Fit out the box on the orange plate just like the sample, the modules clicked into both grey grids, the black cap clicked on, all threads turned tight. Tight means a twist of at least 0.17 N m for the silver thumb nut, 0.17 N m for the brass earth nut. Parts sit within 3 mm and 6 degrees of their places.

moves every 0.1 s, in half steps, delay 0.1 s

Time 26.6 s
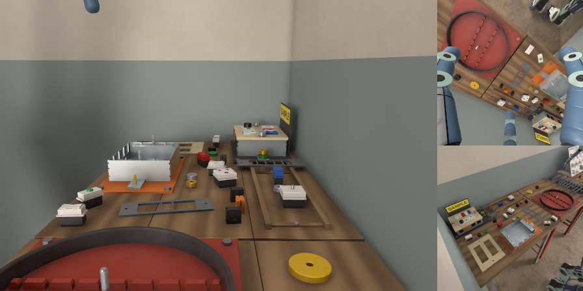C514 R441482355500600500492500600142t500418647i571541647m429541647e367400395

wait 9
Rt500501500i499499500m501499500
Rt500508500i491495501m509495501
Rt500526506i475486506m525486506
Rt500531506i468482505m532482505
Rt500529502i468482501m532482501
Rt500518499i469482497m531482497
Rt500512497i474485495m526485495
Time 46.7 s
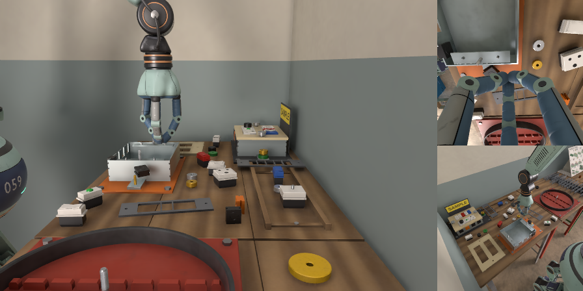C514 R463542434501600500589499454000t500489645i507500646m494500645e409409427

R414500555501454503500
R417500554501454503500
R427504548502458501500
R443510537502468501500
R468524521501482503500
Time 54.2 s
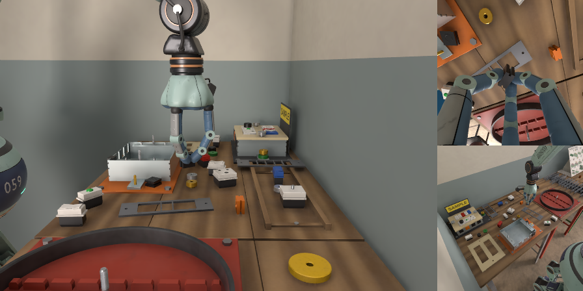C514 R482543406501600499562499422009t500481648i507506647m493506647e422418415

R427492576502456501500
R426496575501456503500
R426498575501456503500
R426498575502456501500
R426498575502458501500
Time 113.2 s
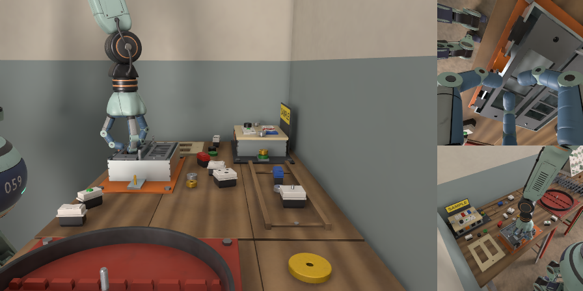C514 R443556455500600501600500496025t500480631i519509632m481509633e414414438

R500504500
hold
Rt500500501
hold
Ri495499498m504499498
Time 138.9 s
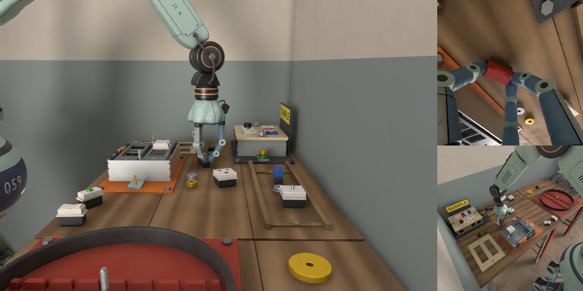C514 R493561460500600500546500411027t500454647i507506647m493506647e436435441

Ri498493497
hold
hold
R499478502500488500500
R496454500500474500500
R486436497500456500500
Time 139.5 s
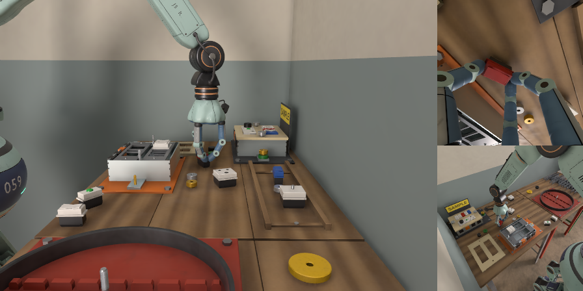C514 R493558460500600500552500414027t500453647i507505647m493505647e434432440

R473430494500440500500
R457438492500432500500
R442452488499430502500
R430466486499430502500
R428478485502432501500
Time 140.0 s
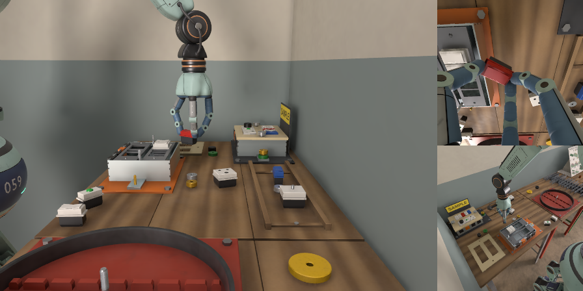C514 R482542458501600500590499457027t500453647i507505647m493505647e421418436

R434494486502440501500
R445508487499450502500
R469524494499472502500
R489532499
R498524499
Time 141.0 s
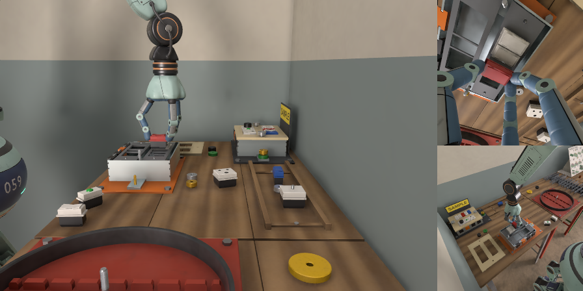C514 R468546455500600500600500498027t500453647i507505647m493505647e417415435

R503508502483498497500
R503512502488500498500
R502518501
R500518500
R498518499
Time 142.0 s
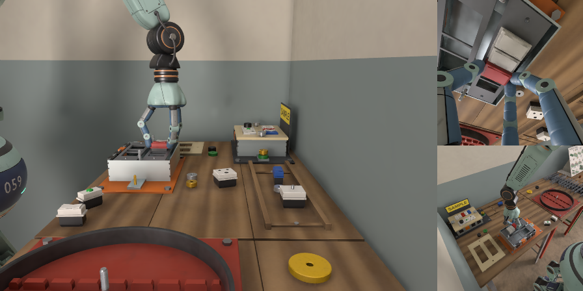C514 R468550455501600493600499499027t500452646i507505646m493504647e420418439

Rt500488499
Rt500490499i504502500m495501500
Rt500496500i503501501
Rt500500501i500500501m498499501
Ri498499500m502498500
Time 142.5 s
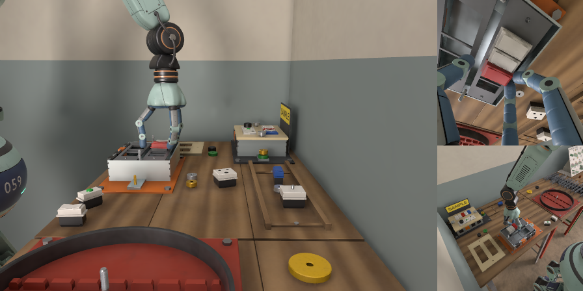C514 R468551455501600493600499499044t500437646i511507646m489506646e420418439

Rt500502500i497498500m504498500
Ri496497499m504499500
Ri496497499m505500500
R500502500i496497499m505499499
Rm504498499
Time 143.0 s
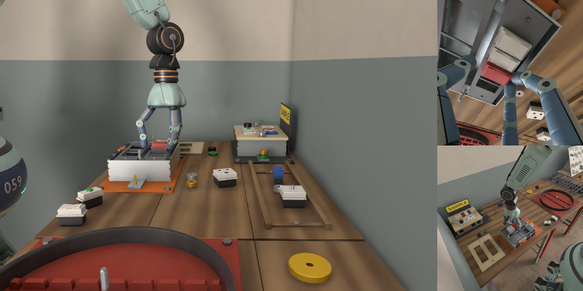C514 R468551455501600493600499499037t500439646i507505646m492506647e420418439

R500498500i498498499m503498498
R501480498508500502500i499498498m500498498
R499464497517498503500i501499499m499499499
R483468497i501501500
R468482500504500500500t500501500
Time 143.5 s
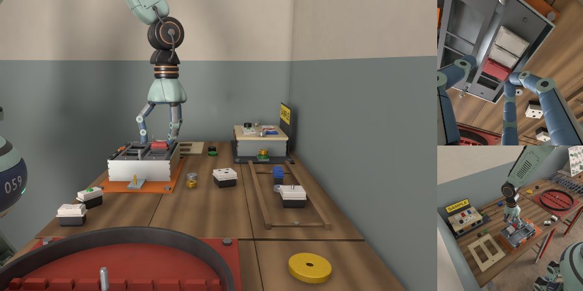C514 R468546454500600500600500499036t500439646i507504646m492504646e416415435

R466496504i501501501m499501500
R474508501
R487518499
R496524500
R500526500
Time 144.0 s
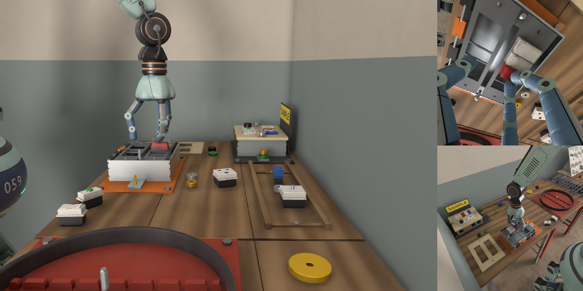C514 R462547455501600501600499499036t500440646i508504646m492504646e415414435

R498532499i501502501m500502501
R498536499i501504502m503503501
R498534499m504503500
R496536500i500506502m506504500
Ri498507502m507503500
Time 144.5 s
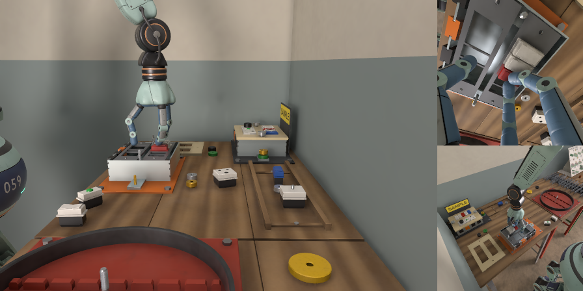C514 R462549455502600501600498499033t500440646i507502643m494502643e416415436

Ri496505501m507504500
hold
R497526498i503504506m494505507
R497500498i499503505m493506507
R495476493i496503504m492507508
R491474463i501504504m492506506
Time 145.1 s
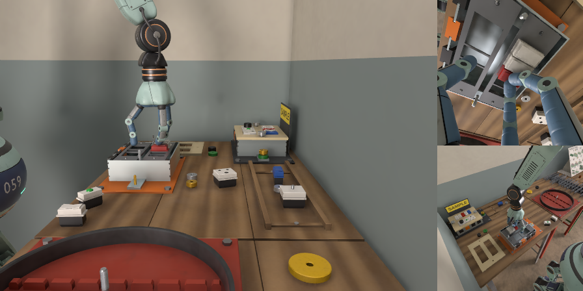C514 R461548455501600501600499499036t500440646i507505646m492505646e415414435

R483480428499498502500i502500501m498501501
R479492408m502498498
R477498402500496500500i502499499m503497497
R477502402m503498498
R476502404
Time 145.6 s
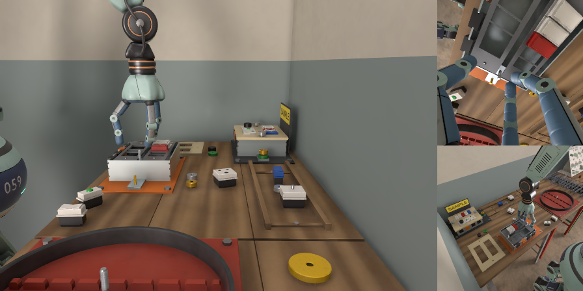C514 R457545434500600501600500502038t500440646i508505647m490506647e409409425

R475502401497496501500
R477504402
R476506404
R476508404497498501500
R477510402498496499500
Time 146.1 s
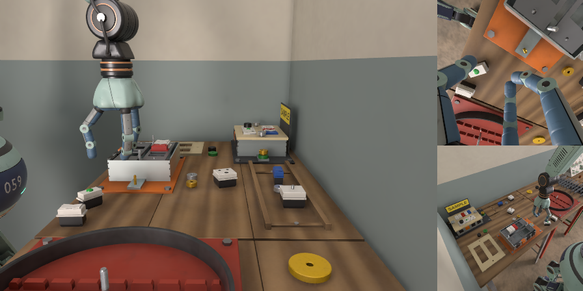C514 R450546407500600501600500504037t500440646i509505647m492505647e407408415

R478512405500496500500
R479516410499496502500
R481522420
R486534444
R492540466
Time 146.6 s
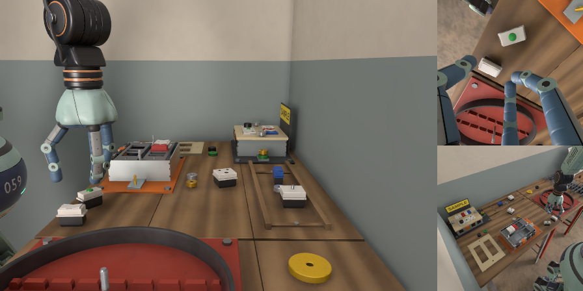C514 R445550384500600501600500507037t500440646i509505647m492505647e411412403

R497528485
R500508496498498499500
hold
R499500502
hold
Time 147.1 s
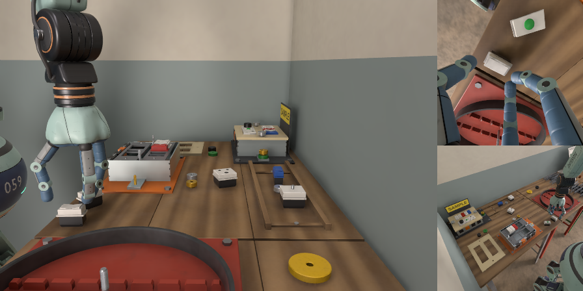C514 R444555381500600500600500508037t500440646i509505647m492505647e413414401

R500510500500502500500
R502516501500504500500
R502520501
R501520503500502500500
R499520502500502500500
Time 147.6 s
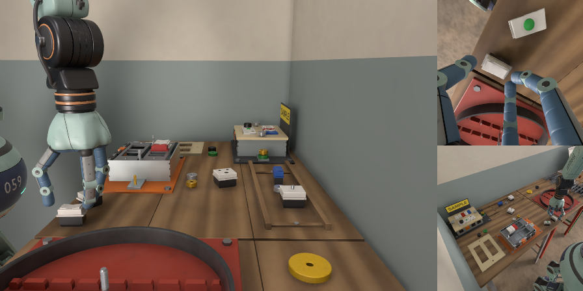C514 R444559381500600500600500506037t500440646i509505647m492505647e417416400

R500516500
R500510500
R500504500
hold
hold
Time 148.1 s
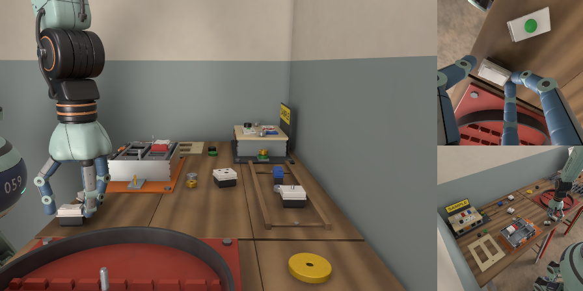C514 R444561381500600500600500505037t500440646i509505647m492505647e418418399

Rt500514500i498499500m501499500
hold
Rt500513500m501499500
Rt500512500i499498500m502498500
Rt500513499i499497499m502497499
Rt500514498i498495499m503495498
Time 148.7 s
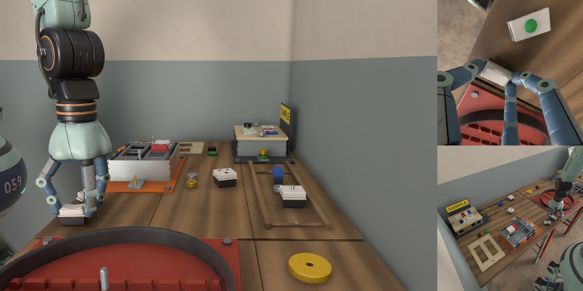C514 R444561381500600500600500505028t500453647i508506647m492506648e418418399

Rt500514498i498493498m503493497
Ri497491497m504491496
Ri496490496m504490496
hold
hold
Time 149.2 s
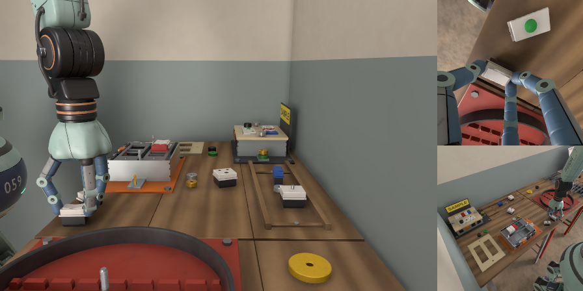C514 R444561381500600500600500505027t500454647i507505647m493505647e418417399

R502474501
R503446506500502500500
R507424525
R514420545
R523434568500502500500
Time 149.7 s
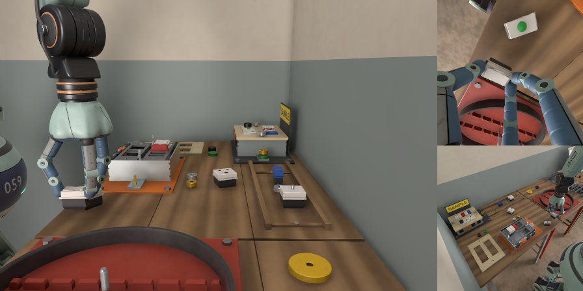C514 R445549385500600500600500504027t500454647i507505647m493505647e407409407

R531452587
R536470596502502501500
R536482599502504501500
R536492603
R536500603
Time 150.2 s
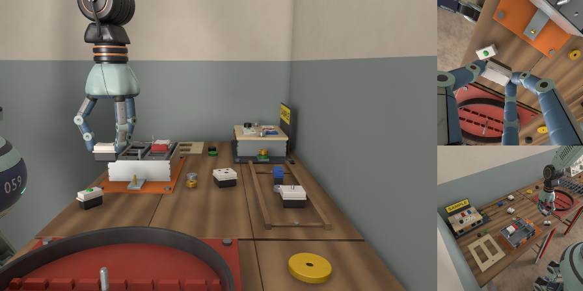C514 R454538409500600500600500502027t500454647i507505647m493505647e403406418

R538502604502502501500
R539502602
R537504601503502499500
R535506600503502499500
R531512588503502499500
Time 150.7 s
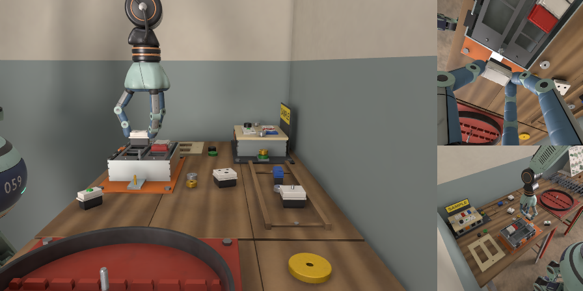C514 R463539437500600500600500500027t500454647i507505647m493505647e410410428

R526518572503502499500
R514530540
R505540512
R500528500
hold
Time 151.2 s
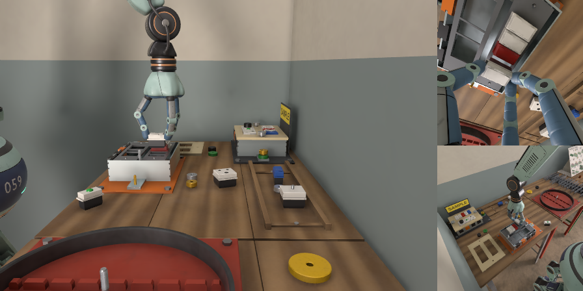C514 R468546449500600501600500499027t500454647i507505647m493505647e417415433

hold
R502506501
R504512500
R504516500
R502516501
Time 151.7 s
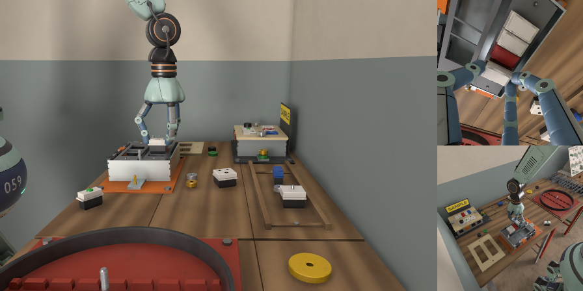C514 R468548449500600501600500499027t500454647i507505647m493505647e419416433

R499518502
R500520500
R500518500
Ri497493497m503494497
Rt500511498
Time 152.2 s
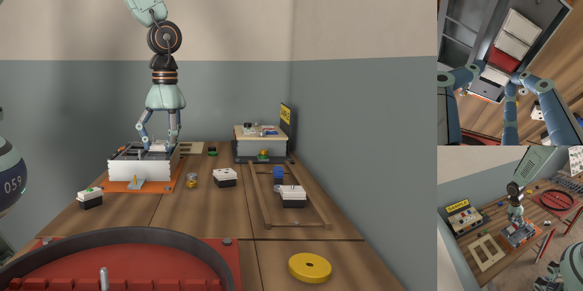C514 R468551449499600501600501499027t500454647i507505647m493505647e421418434

hold
Rt500488500i502500500m498500500
Rt500488500
Rt500488499
Rt500489499i501500500m499500500
Rt500495500
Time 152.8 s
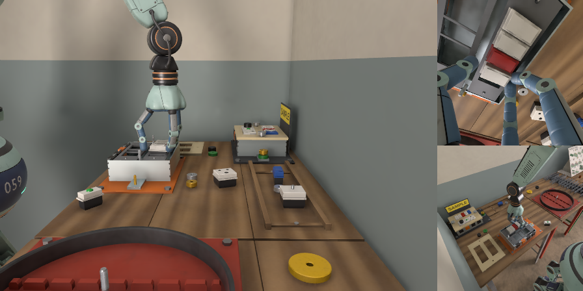C514 R469551449500600501600500499037t500439646i507505646m492505646e421418434

Rt500499500
hold
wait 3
R500478500
R500458500
R484462500
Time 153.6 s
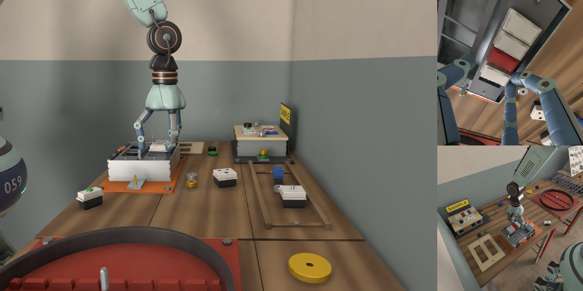C514 R469548449500600501600500499038t500438646i508505646m492505646e418415433

R468482500t500501500
R466498499
R475506500
R487518499t500501500
R496528500
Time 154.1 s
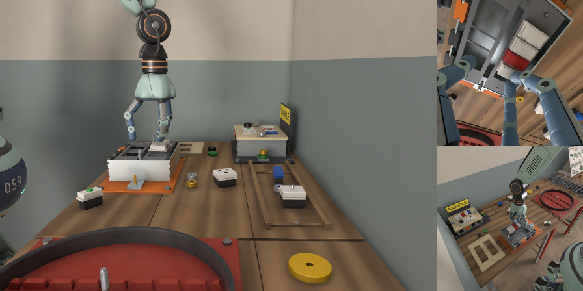C514 R462546449500600501600500499037t500439646i508505646m492505646e414413433

R500530500
R497534501
R499538502m500501501
R497538501i501502502
R496538500
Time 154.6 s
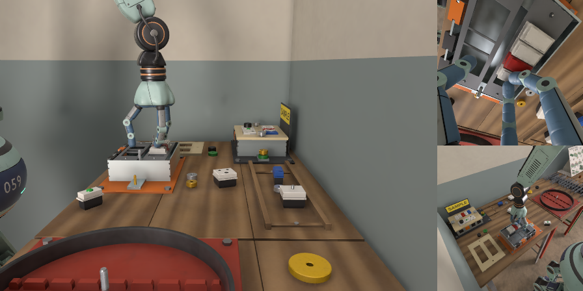C514 R462549449501600501600499499035t500440646i507501644m491501644e416414434

hold
hold
R496504500
R503476499500494504500
R545474493499472502500
R588484486500450500500
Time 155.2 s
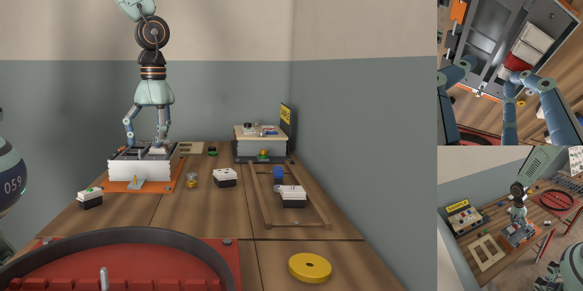C514 R464546449500600501600500503037t500440646i508504646m492504646e416414433

R608498483499440502500
R613502483500438500500
R610504484500436500500
R608504483498438499500
R610504484499438497500
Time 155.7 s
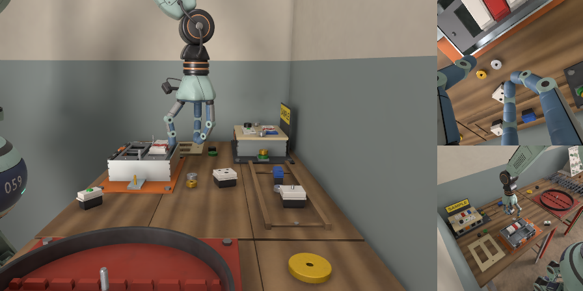C514 R492546445499600500583501556037t500440646i509504647m492504646e431427432

R610506484501436498500
R610510484501436498500
R608514483499438497500
R605518486499440497500
R595522487501444498500
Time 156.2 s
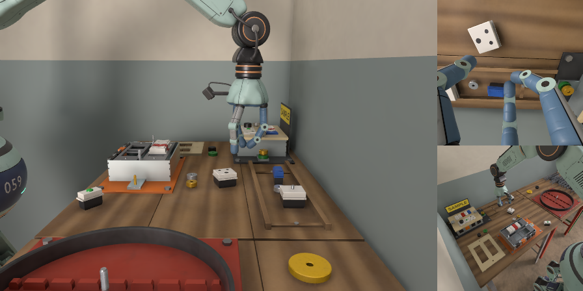C514 R522548440499600500537501593037t500440646i508504647m492504646e447449430

R569534491501456498500
R542542494499470497500
R519528499499484497500
hold
R502500501
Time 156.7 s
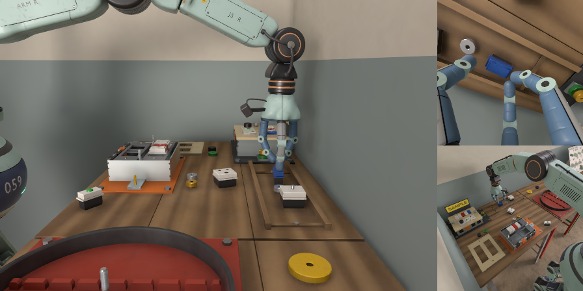C514 R535555438499600500508500600037t500440646i508504647m492504646e454465430

hold
hold
R500508504
R501516507
R502520505
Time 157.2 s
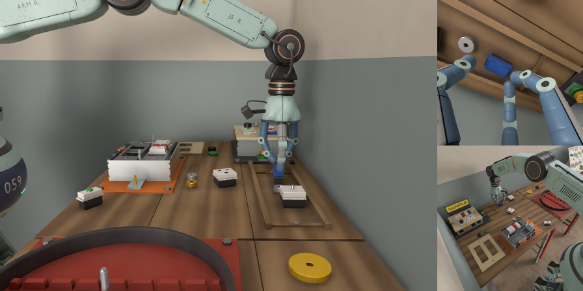C514 R535557439500600500508500600037t500440646i508504647m492504646e454466430

R501520503
R500522500
R500518500
R500510500
hold
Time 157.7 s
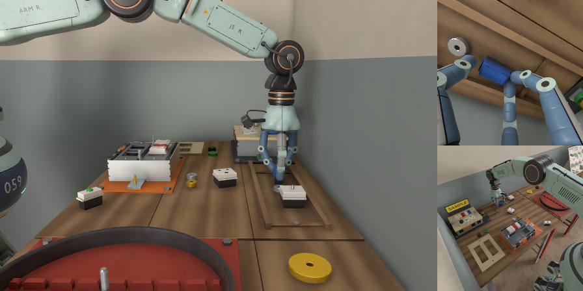C514 R535561439500600500508500600037t500440646i508504647m492504646e455469430

hold
hold
Rt500514500i498500500m501500500
hold
Rt500513500
Rt500513499i499498499m502499500
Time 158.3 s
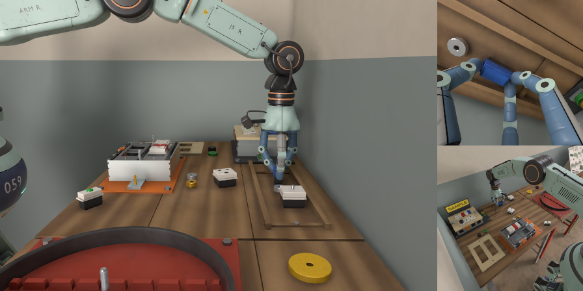C514 R535561439500600500508500600031t500449647i507506647m492506647e455469430

R500502500t500514499i498496499m502497500
Rt500513498i498493498m502495500
Ri497491498m502492499
Ri496490496m502491497
hold
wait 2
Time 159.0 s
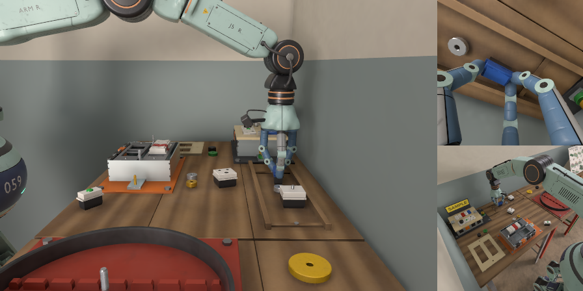C514 R535561440500600500508500600027t500452646i507505647m493505648e454468430

R498480499500508500500
R491454500500518500500
R469438501500534500500
R443436503500548500500
R422446504500554500500
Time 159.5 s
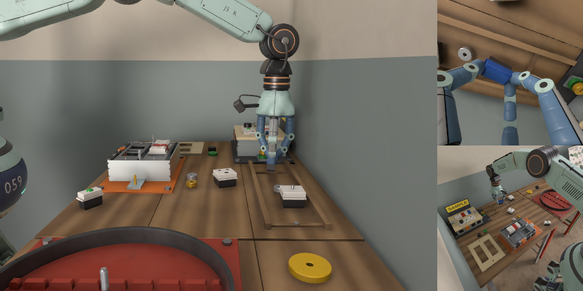C514 R529550440500600500532500595027t500452646i506504647m493504647e449453430

R409458506502558501500
R402470507502560501500
R400478506501560503500
R400484506499558502500i498495498
R400488506499558502500
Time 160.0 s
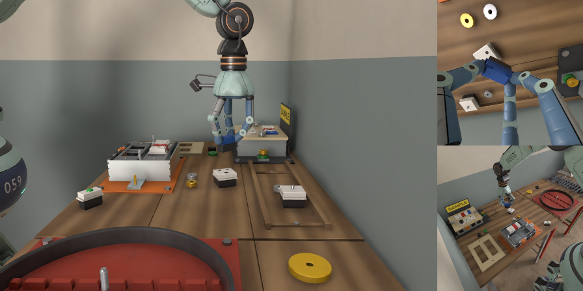C514 R503542441501600500577499564027t500452646i506504647m493504647e433429430

R400490506501558503500
R402492507501558503500
R402496507501558503500
R405498506501556503500
R419502505499546502500
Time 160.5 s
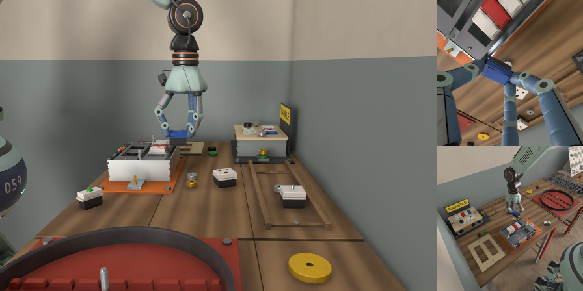C514 R477540443500600501599500515027t500452646i506505647m493504647e418415430

R438510504500536500500
R467526502502520501500
R488534500501508503500
R500524500
R503508499
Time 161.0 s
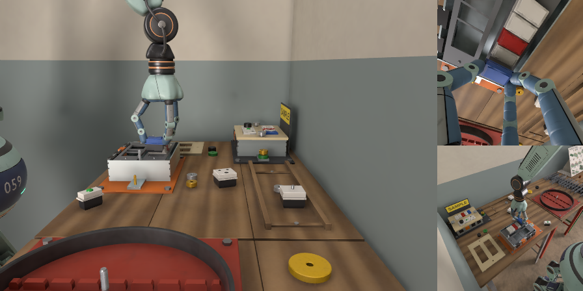C514 R468546444500600501600500498027t500452646i506505647m493504647e417414431

hold
R500500500
hold
R504504497
R505508496
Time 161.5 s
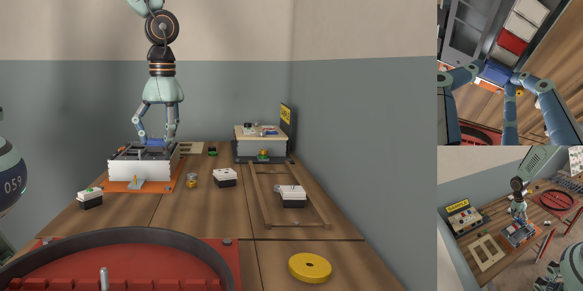C514 R468546443500600501600500498027t500452646i506505647m493504647e417415430

R502512497
R501516498
R500518500
R500518500
R500514500
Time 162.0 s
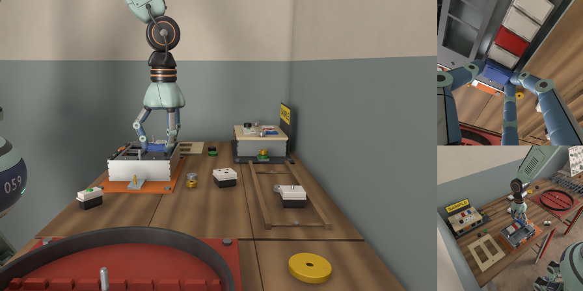C514 R469550443499600501600501498027t500453646i507505647m493504647e420417431

hold
hold
Rt500489500i503501500m499501499
Rt500488499i504501500
Rt500488499
Rt500491499i505501500
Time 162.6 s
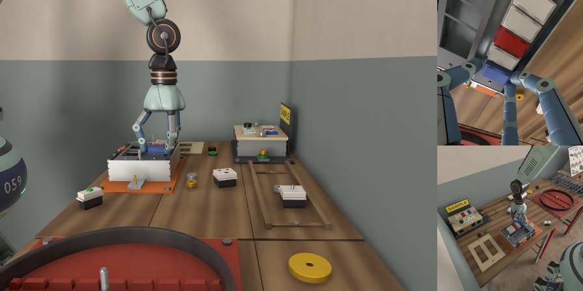C514 R469551443499600501600501498035t500443646i508505646m492505646e421417431

Rt500498501
Rt500502501i502499501
Ri498499501
Ri496499500
Ri495499500
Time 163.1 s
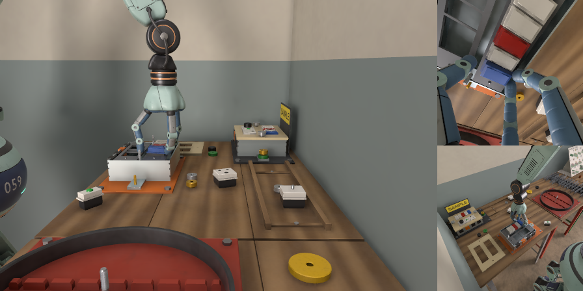C514 R469551443500600501600500498038t500441646i511505647m492505646e421417431

Ri495499499
Ri495498499
Ri497498498
R500498500i499498498
R503478499i503498499
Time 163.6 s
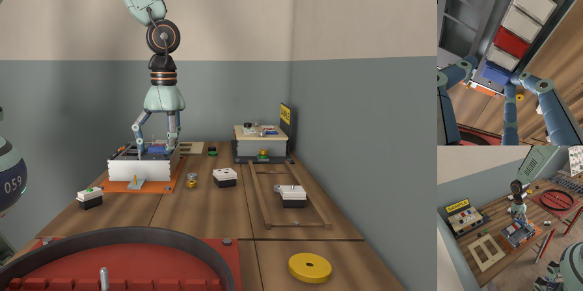C514 R469551443500600501600500498035t500441646i506505646m492505646e420417431

R500460500
R483466502i502501500
R467484502t500499500i500501501
R465498501i500501501
R471508502500498500500
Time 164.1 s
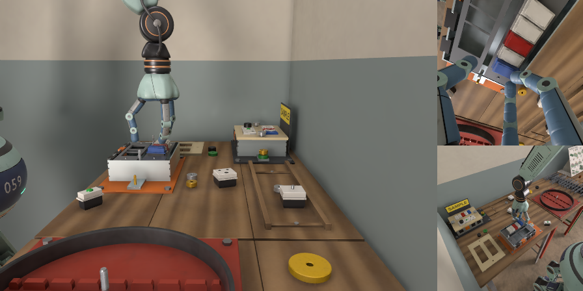C514 R464545443500600501600500498037t500441646i509504647m492505646e414412430

R485518503
R496526503
R500528500
R498532499i501502501m498501501
R498534499m499501501
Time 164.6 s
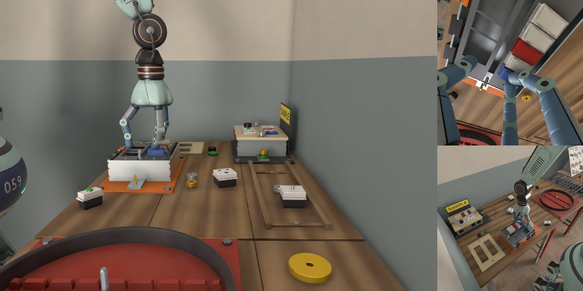C514 R462549444501600501600499499034t500440646i507502644m493503644e416414431

R497534498
R496534500
R496534500
Ri501502502
hold
R494528499
R493502501
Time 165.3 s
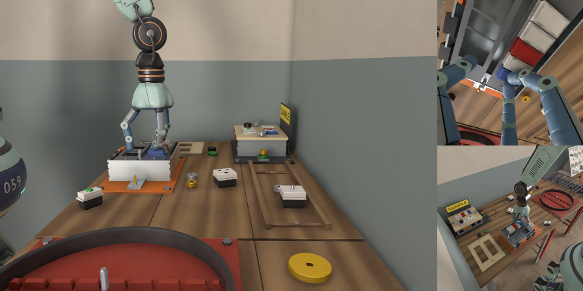C514 R462549443501600501600499499034t500440646i508501642m493502642e416414431

R491476495500498504500
R481472464499480502500
R468482431500458500500
R457496414500448500500
R456504411500446500500
